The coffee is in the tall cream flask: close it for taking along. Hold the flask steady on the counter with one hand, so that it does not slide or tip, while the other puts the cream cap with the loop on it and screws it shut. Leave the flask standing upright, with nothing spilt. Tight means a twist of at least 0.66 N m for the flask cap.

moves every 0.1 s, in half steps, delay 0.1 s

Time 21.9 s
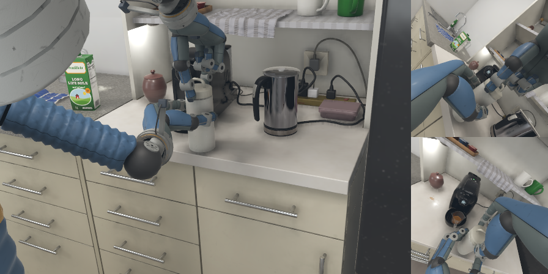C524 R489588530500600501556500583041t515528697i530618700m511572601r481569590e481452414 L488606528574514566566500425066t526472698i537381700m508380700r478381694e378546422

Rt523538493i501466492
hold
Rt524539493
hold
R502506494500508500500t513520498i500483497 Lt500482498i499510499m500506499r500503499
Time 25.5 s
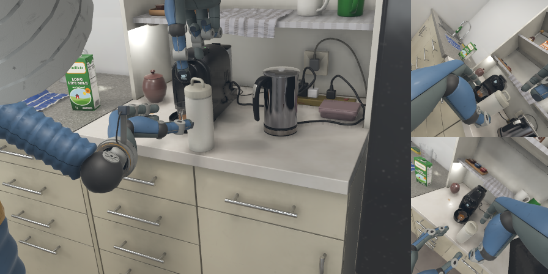C524 R487563511500600500528500596069t526510698i526640700m511570620r482565606e497428392 L469602510572514568569500427108t527492698i537358700m507358700r478357694e357538436

hold
hold
hold
hold
hold
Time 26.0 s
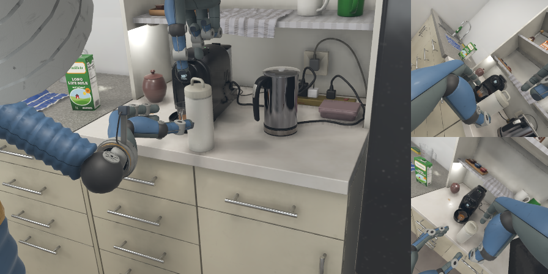C524 R487563511500600500528500596069t526510698i526640700m511570620r482565606e497428392 L469602510572514568569500427108t527492698i537358700m507358700r478357694e357538436

hold
hold
hold
hold
hold
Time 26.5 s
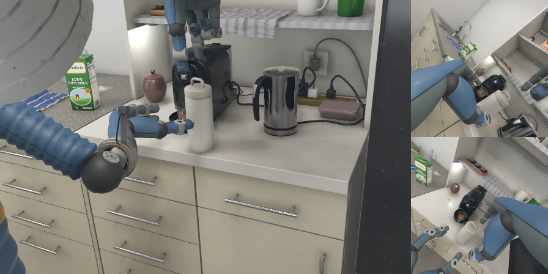C524 R487563511500600500528500596069t526510698i526640700m511570620r482565606e497428392 L469602510572514568569500427108t527492698i537358700m507358700r478357694e357538436

done
